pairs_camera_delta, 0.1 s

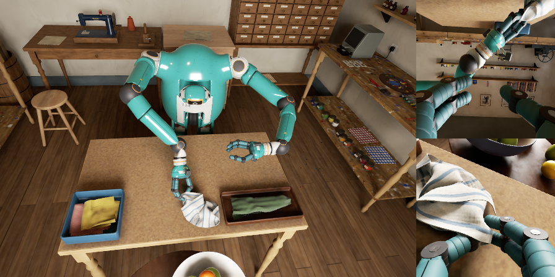R -111 264 1096, 9 100 -2, -83 7 -55, 0, tips 0 -5 143, 12 6 145, -12 8 145. L 104 63 1100, -99 10 -11, 15 69 -71, 35, tips 0 27 146, 12 -25 147, -12 -26 147. Base. Camera 1000, 7 -72 -69

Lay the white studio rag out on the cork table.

R: position x=-4 y=-15 z=-7 rotation rx=+0.9 ry=-1.2 rz=+1.0 thumb thumb_x=+0 thumb_y=+15 thumb_z=-8 index index_x=+0 index_y=-12 index_z=-5 middle middle_x=+0 middle_y=-13 middle_z=-6 | L: position x=+0 y=+0 z=+0 grip=-1 thumb thumb_x=+0 thumb_y=+0 thumb_z=+0 index index_x=+0 index_y=-1 index_z=+0 middle middle_x=+0 middle_y=-1 middle_z=+0 | base forward=+0 left=+0 turn_left=+0.0
